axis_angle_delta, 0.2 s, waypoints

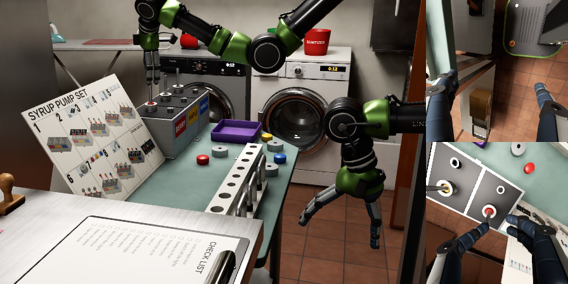R 696 -214 1044, 1 0 -100, -53 85 -1, 28, tips 0 -22 144, 12 23 146, -12 23 147. L 129 219 846, 25 0 -97, -97 3 -25, 126, tips 0 75 145, 12 -74 147, -12 -74 147. Base. Camera 181 1076 1340, 23 -91 -34, -97 -24 -1

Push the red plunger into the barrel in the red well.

right position: -0.1 -0.1 -1.9; rotation: 0.54 0.84 0.05 0.9; gripper: 3.1; thumb: 0.0 -0.3 0.2; index: 0.0 0.0 0.0; middle: 0.0 0.0 0.0
left position: 0.1 0.0 0.0; rotation: 0.44 0.90 -0.01 0.1; index: 0.0 0.0 0.0; middle: 0.0 0.0 0.0
base: 0.0 0.0 0.0
